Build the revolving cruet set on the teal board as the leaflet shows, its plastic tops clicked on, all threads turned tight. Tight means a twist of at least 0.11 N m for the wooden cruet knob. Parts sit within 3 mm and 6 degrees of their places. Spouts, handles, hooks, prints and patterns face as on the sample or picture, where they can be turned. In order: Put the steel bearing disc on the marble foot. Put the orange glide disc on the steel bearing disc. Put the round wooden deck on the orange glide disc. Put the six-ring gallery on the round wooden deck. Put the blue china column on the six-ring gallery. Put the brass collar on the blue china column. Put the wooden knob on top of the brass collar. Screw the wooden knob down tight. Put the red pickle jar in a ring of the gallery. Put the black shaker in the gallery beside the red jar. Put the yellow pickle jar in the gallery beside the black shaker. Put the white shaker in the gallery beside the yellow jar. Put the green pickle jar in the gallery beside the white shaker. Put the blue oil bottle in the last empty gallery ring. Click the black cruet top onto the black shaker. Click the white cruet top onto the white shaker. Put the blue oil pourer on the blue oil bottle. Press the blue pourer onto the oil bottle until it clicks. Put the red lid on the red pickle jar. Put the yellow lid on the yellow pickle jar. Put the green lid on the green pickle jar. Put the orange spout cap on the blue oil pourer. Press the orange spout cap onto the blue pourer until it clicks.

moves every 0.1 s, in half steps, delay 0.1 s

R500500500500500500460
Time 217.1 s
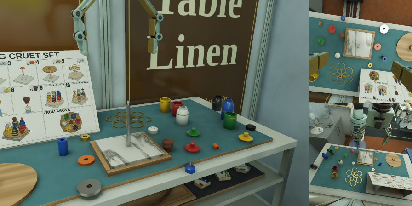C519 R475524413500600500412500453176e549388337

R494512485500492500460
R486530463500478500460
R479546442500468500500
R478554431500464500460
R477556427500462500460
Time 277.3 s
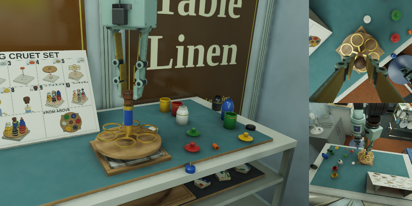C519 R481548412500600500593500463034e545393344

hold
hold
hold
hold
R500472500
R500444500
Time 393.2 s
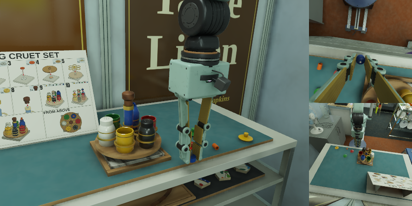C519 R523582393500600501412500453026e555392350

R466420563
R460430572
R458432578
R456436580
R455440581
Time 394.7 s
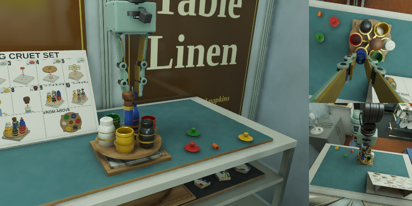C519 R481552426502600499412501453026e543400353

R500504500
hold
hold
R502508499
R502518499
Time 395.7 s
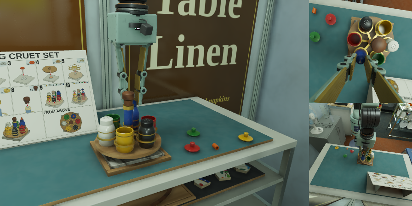C519 R481558426500600500412500453026e542402355

R499524503
hold
hold
R500510496
R502500495500500500510
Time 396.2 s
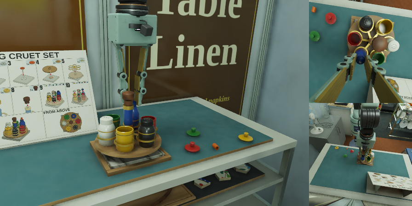C519 R481558427500600500412500453026e542402355

R502498495500500500508
hold
hold
R500498500
R500482500
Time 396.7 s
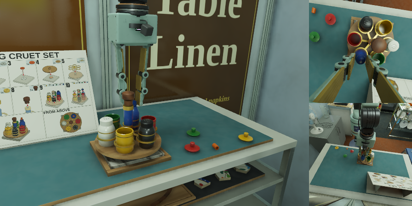C519 R481558426500600500412500453034e542402355

R500472500
R500474500
hold
R500498500
R500500500499500498482
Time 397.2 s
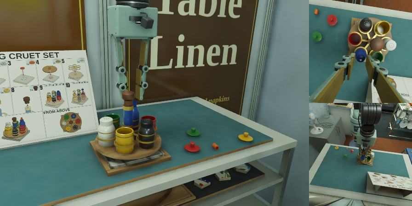C519 R481554426500600500412500453034e543400353

hold
hold
hold
R500500500
R500508500
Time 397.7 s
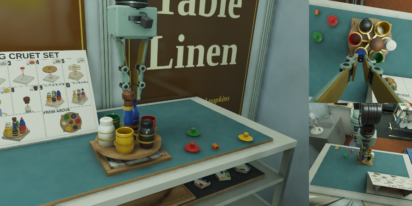C519 R481554426500600500412500453016e543400354

R500516500
R500522500
R500522500
R502528499
R502534499
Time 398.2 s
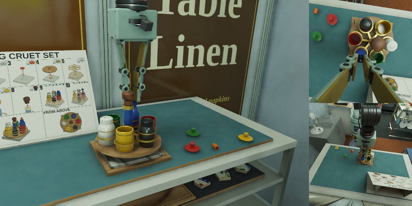C519 R481556427500600500412500453016e542401354

R501534497
hold
hold
R502536495
R502540495
hold
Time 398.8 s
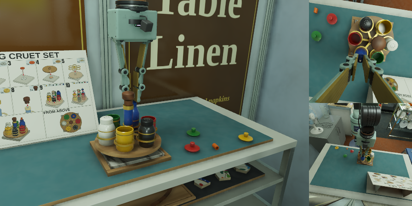C519 R481556427500600500412500453016e542401355

hold
R501514493497500499497
R501492493497500499509
R501488493
R501488497500500500522
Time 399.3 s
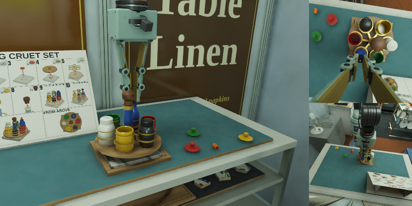C519 R481555426500600500412500453014e542401354

hold
hold
hold
R500502500
R500512500
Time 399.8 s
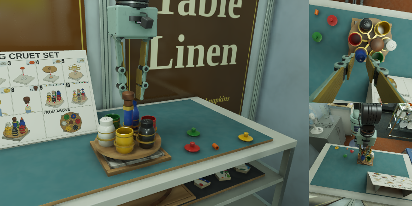C519 R481554426500600500412500453036e543400353

R500524500
R500524500
R500512500
hold
R500500500500500500488
hold
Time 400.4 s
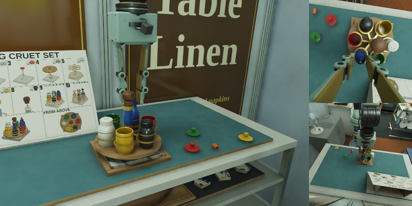C519 R481558426500600500412500453036e542401355

hold
hold
hold
hold
R498500501500500500496
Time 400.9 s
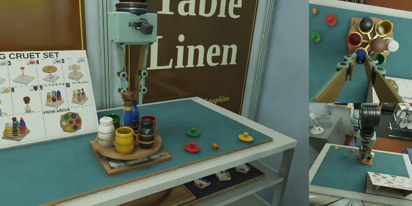C519 R481558426500600500412500453026e542401355

R498496501
R500492500
hold
hold
R500500500
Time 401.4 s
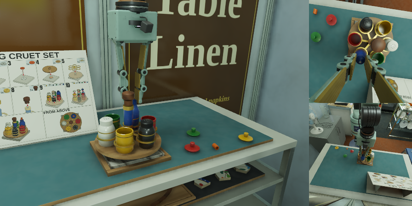C519 R481557426500600500412500453026e542401354

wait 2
R499502498
R499506498
hold
R498504501500500500510
R500500500500500500509
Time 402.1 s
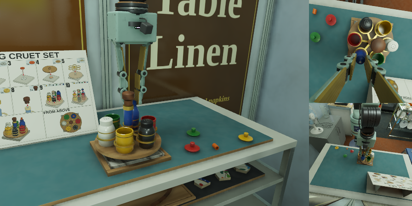C519 R481557426500600500412500453026e542402355

hold
R500500500
hold
hold
hold
R500470500
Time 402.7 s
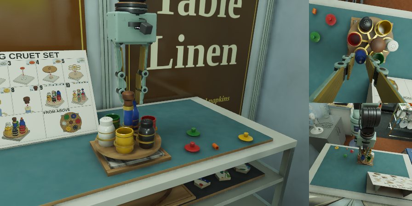C519 R481557426500600500412500453035e542402355

R500438500
R502410499500496500500
R504414498500492500500
R518444496500480500500
R538480492498470501494
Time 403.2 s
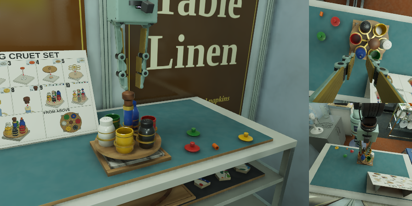C519 R481543426500600500413500451036e546396349

R562520488497466499500
R576544484499468498500
R583560481500472500500
R582566482500476500500
R580568483499480498500
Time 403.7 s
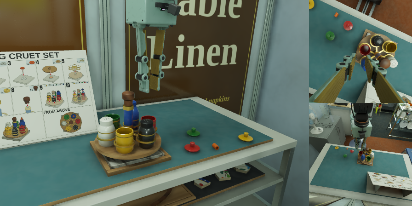C519 R496547422499600500429500429030e554391348

R577568482499480498500
R578572483499480498500
R578572483501480497500
R575574482501478497500
R569570483501474497500
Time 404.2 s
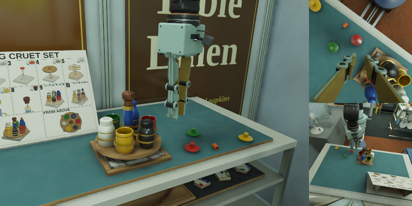C519 R517566418499600500444499417030e560392354

R552558488499472498500
R530540493499474498500
R514522498501484497500
R504512500
hold
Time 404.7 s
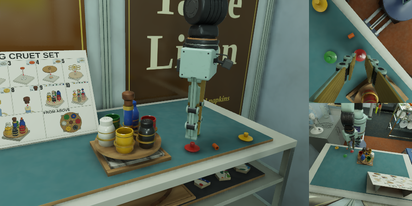C519 R528579416499600500463500407029e561395360

hold
hold
R500520500
R503538501
R503544501
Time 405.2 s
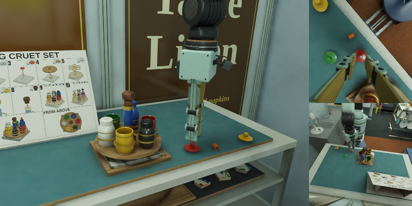C519 R528580416500600500463500407029e560396361

R502530499
R500514500
hold
R500498500
R500500500500500500481
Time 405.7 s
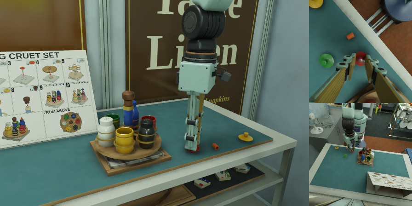C519 R528587416500600500463500407030e558400365

hold
hold
hold
hold
hold
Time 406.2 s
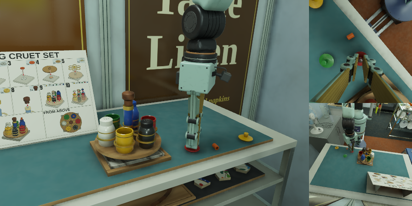C519 R528587416500600500463500407013e558400365

hold
R500500500500500500496
hold
hold
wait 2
R497468499
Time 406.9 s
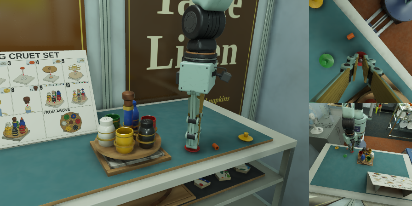C519 R528587416500600500463500407013e558400365

R496434500
R487404499
R474402500
R453406503
R434414503
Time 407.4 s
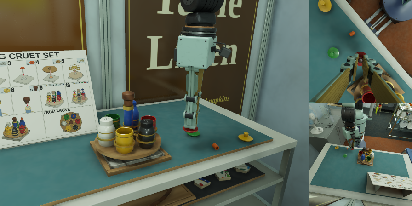C519 R525568416500600501462501407013e562392355

R413436505
R402456506
R394478507
R398496506
R425516502
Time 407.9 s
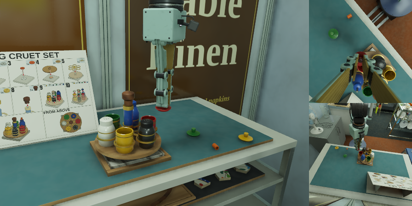C519 R502555417502600500462501407013e555390348

R459530501
R486528502
R496516502
hold
hold
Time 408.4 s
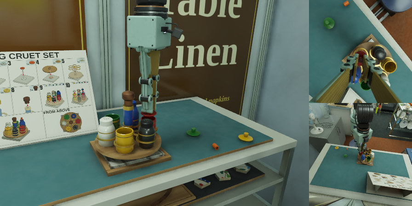C519 R494560417500600500463500407013e548395350

hold
R499508498
R498516496
R499520498
R500516500
R500510500
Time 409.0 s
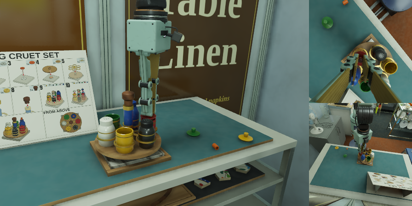C519 R494563417500600500463500407013e548396351

R500504500500500500510
R500500500500500500509
hold
hold
hold
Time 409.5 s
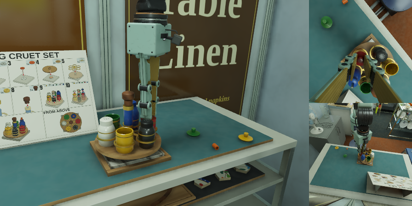C519 R494564417500600500463500407023e547397352

hold
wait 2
R500468500
R504438500500502500500
R528424505500512500500
R554444514500520500507
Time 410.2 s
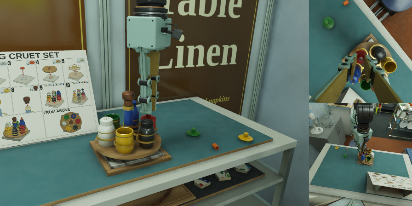C519 R494558417500600500462500407022e549394349

R582476519500522500500
R597504521500520500500
R604526522497516499500
R604532524499514498500
R604534522499514498500
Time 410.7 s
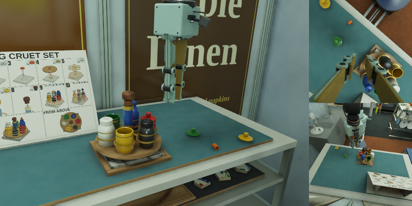C519 R514553422499600500447500415030e562388349

R603536520501514497500
R602538523500516496500
R601536521500516496500
R601536521501514497500
R603538520501514497500
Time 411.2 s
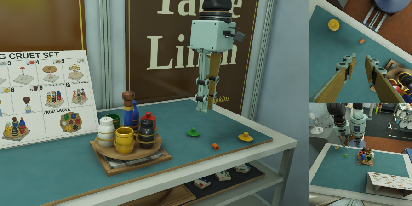C519 R540562428499600499436499423029e574389357

R601538521501512497500
R601540521500512496500
R599540522501514497500
R592542521501516497500
R572540514501516497500
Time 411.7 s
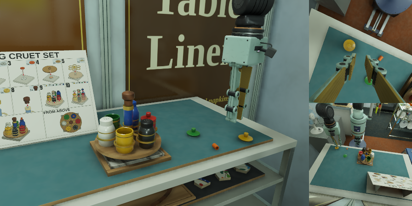C519 R566572434499600499428498431029e586393367

R545532509502514495500
R519520505502510495500
R505510502
hold
hold
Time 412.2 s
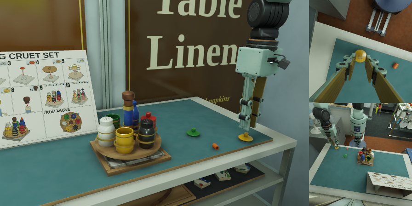C519 R577579436499600500421499439030e591396373

R500500500
hold
R500504500
R501520502
R501538502
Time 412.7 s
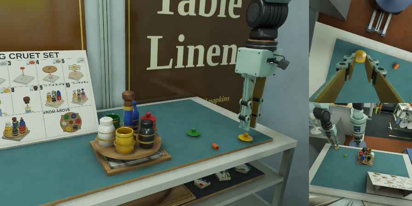C519 R577580436500600500421500439029e591397373

R499542503
R500532500
R500516500
hold
hold
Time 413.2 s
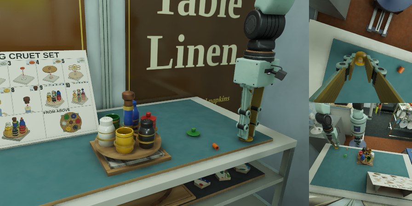C519 R577587436500600500421500439029e590401378

R500498500500500500481
R500500500
hold
hold
hold
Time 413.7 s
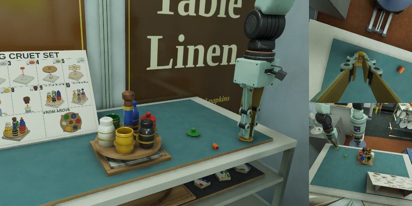C519 R577587436500600500421500439013e590401378

hold
R487472495500500500496
R468446488
R440432474
R418442466
R404450461
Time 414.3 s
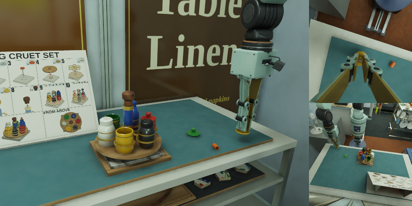C519 R571578434500600501421501439013e587395371

R401452458
R401456458
R401458458
R399458459
R399458459
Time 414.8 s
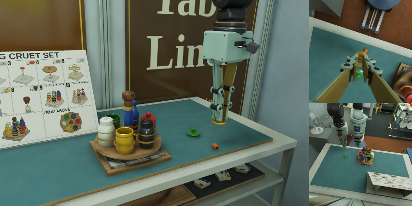C519 R546566423502600501421502439013e575388356

R399458459
R399460459
R396464458
R396466458
R396474456
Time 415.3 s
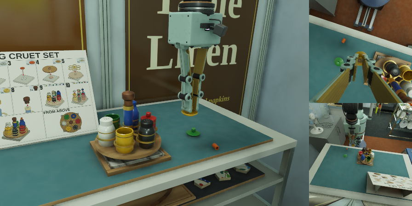C519 R521556413502600501421502439013e564385345

R394480457
R391492456
R391500456
R394516457
R402528460
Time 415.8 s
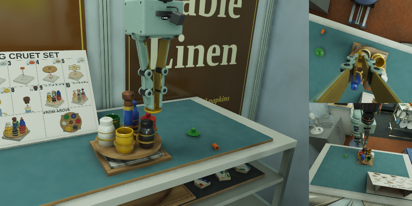C519 R494551401502600501421502439013e551386337

R431538471
R462540484
R487530495
R496516500
R500506500
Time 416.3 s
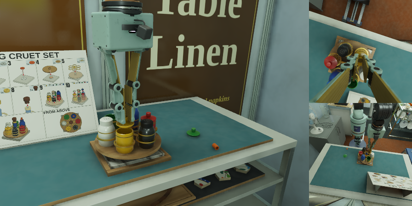C519 R479559394501600500421501439013e540392338

hold
hold
hold
R500508500
R499516498
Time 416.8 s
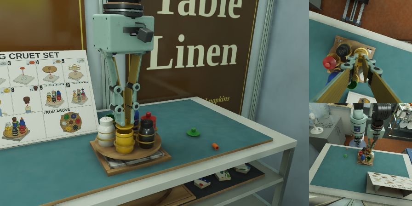C519 R479560394500600500421500439013e540392338

R499520498
R499516498503500501500
R500508500
R500504500501500502510
R500502500500500500509
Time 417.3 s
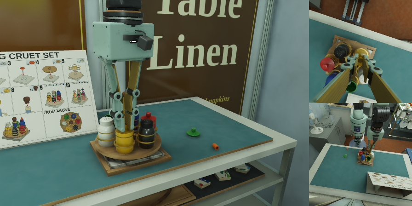C519 R479564394500600501421500439013e539394339

hold
hold
hold
hold
hold
hold
